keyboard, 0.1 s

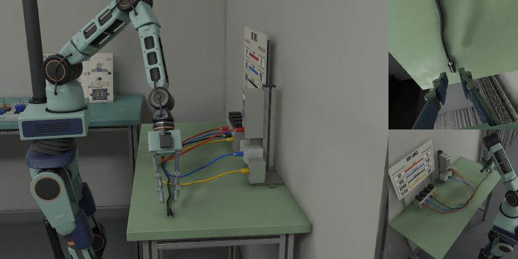R -80 554 1191, 7 87 -50, 99 0 14, 28. Base. Camera 1469, 0 29 96, 100 1 0

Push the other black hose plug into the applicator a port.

-
